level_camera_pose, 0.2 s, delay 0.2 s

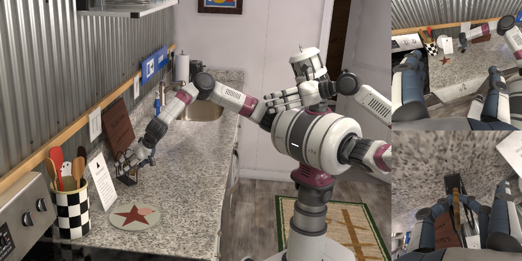R -240 809 1703, -42 87 27, -76 -17 -62, 5, tips 0 -13 144, 23 84 143, 0 9 146, -23 87 141. L 280 396 1376, -84 35 41, 46 7 89, 126, tips 0 76 145, 23 -74 147, 0 -74 147, -23 -74 147. Camera 1819, 1 35 94, 100 -3 0
R440702676458587527424483438005t500500500i500500500m500500500r500500500 L570599594416535541546507589126t500500500i500500500m500500500r500500500

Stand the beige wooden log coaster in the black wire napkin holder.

R439711677458586527424483438000t500519491i500505497m500471483r500504498
